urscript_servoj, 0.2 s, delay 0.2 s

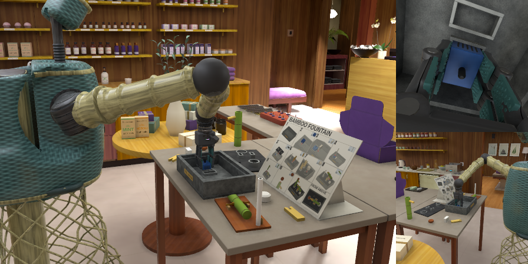R joints 114 42 54 122 96 66 -14, 614 -146 45, 0 -2 -100, -100 5 0, 40. Torso joints 631. Base. Camera -35 -1578 606, 38 89 -26, 92 -39 0
servoj([1.9978, 0.7310, 0.9430, 2.1250, 1.6727, 1.1463, -0.2500])
rq_move(165)
set_torso([0.631])
set_base([0.000, 0.000, 0.0000])

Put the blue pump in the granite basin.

servoj([1.9973, 0.7316, 0.9426, 2.1244, 1.6725, 1.1459, -0.2510])
rq_move(128)
set_base([0.000, 0.000, -0.0001])
